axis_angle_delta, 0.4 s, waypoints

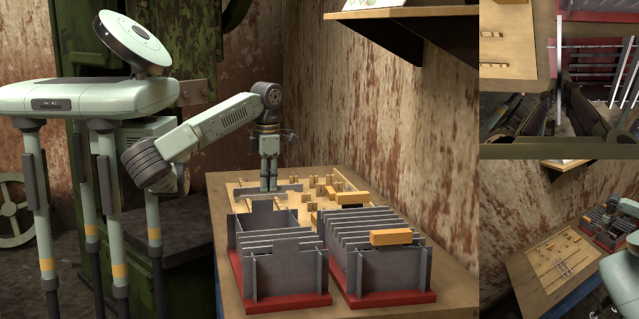R 547 -97 201, 0 1 -100, 35 -94 -1, 5. Base. Camera 775 -1408 630, -22 94 -26, 98 22 -3

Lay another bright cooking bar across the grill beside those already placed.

position: 2.1 -9.0 -1.1; rotation: -0.71 0.00 0.71 0.7; gripper: 0.0
base: 0.0 0.0 0.0
